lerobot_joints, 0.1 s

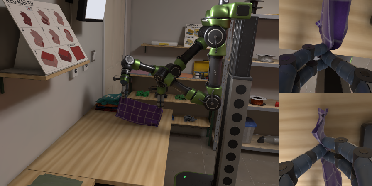R joints -27 39 69 35 -87 119, 621 123 193, 2 0 -100, 3 -100 0, 0, tips 0 -7 145, 12 4 146, -12 3 146. L joints -7 -10 128 42 -106 116, 371 116 148, -3 0 -100, 5 -100 0, 0, tips 0 3 144, 12 -6 147, -12 -1 145. Torso joints 659. Base. Camera 245 1743 678, 16 -95 -27, -98 -18 4
{"right_j1.pos": -26.9, "right_j2.pos": 38.7, "right_j3.pos": 68.8, "right_j4.pos": 35.0, "right_j5.pos": -87.4, "right_j6.pos": 119.4, "right_grip.pos": 0, "right_thumb_x.pos": 0.0, "right_thumb_y.pos": -7.1, "right_thumb_z.pos": 144.8, "right_index_x.pos": 11.5, "right_index_y.pos": 3.8, "right_index_z.pos": 146.2, "right_middle_x.pos": -11.5, "right_middle_y.pos": 2.7, "right_middle_z.pos": 146.4, "left_j1.pos": -6.8, "left_j2.pos": -9.9, "left_j3.pos": 128.0, "left_j4.pos": 41.6, "left_j5.pos": -106.4, "left_j6.pos": 116.4, "left_grip.pos": 0, "left_thumb_x.pos": 0.0, "left_thumb_y.pos": 3.0, "left_thumb_z.pos": 144.3, "left_index_x.pos": 11.5, "left_index_y.pos": -6.1, "left_index_z.pos": 146.6, "left_middle_x.pos": -11.5, "left_middle_y.pos": -0.6, "left_middle_z.pos": 144.9, "t1.pos": 658.5, "forward.pos": 0.0, "left.pos": 0.0, "turn_left.pos": 0.0}

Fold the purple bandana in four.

{"right_j1.pos": -26.2, "right_j2.pos": 41.6, "right_j3.pos": 63.6, "right_j4.pos": 35.6, "right_j5.pos": -86.6, "right_j6.pos": 118.1, "right_grip.pos": 0, "right_thumb_x.pos": 0.0, "right_thumb_y.pos": 14.3, "right_thumb_z.pos": 132.9, "right_index_x.pos": 11.5, "right_index_y.pos": -12.1, "right_index_z.pos": 137.9, "right_middle_x.pos": -11.5, "right_middle_y.pos": -13.2, "right_middle_z.pos": 138.0, "left_j1.pos": -6.4, "left_j2.pos": -6.9, "left_j3.pos": 124.0, "left_j4.pos": 42.1, "left_j5.pos": -107.0, "left_j6.pos": 116.5, "left_grip.pos": 0, "left_thumb_x.pos": 0.0, "left_thumb_y.pos": -16.7, "left_thumb_z.pos": 132.6, "left_index_x.pos": 11.5, "left_index_y.pos": 12.6, "left_index_z.pos": 137.3, "left_middle_x.pos": -11.5, "left_middle_y.pos": 12.5, "left_middle_z.pos": 137.4, "t1.pos": 658.5, "forward.pos": -0.1, "left.pos": -0.2, "turn_left.pos": 0.0}
